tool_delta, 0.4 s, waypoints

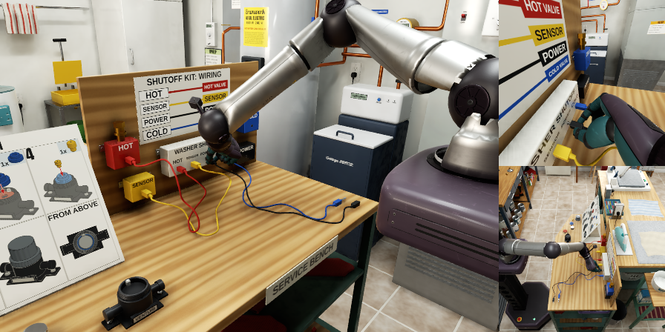R -100 370 965, -46 77 44, 69 0 73, 1, tips 16 37 124, 16 60 125, 7 45 63, -10 43 57, -21 42 52. Base. Camera 467, 1 37 93, 100 -2 0

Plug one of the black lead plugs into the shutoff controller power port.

R501500501500500500499t504523490i504476490m500500499r499500499l500499500 B500500500
